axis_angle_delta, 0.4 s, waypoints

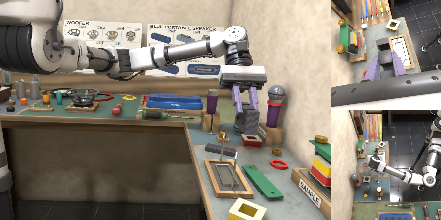R 709 -52 154, -20 -68 -71, -95 30 -1, 28. Base. Camera 316 -563 329, 32 90 -29, 94 -32 5

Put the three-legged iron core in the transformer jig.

position: -5.9 -3.9 0.1; rotation: -0.46 0.74 0.48 0.5; gripper: 0.1
base: 0.0 0.0 0.0
